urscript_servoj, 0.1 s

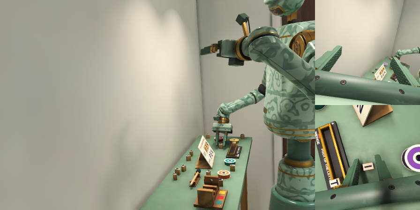R joints -2 42 -24 95 83 -64 -42, 340 -256 30, 19 49 -85, 93 -36 1, 34. L joints -2 55 42 112 -74 89 -82, 362 365 549, 48 -88 -7, -87 -45 -20, 110. Torso joints 485. Base. Camera 425 1292 553, 17 -97 -17, -98 -15 -9
servoj([-0.0404, 0.7376, -0.4109, 1.6653, 1.4483, -1.1235, -0.7402]) # right
rq_move(177) # right
servoj([-0.0337, 0.9534, 0.7297, 1.9585, -1.2993, 1.5556, -1.4344]) # left
rq_move(0) # left
set_torso([0.485])
set_base([0.000, 0.000, 0.0000])

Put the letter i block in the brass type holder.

servoj([-0.0384, 0.7364, -0.4117, 1.6623, 1.4492, -1.1242, -0.7416]) # right
rq_move(255) # right
set_base([0.000, 0.000, 0.0001])
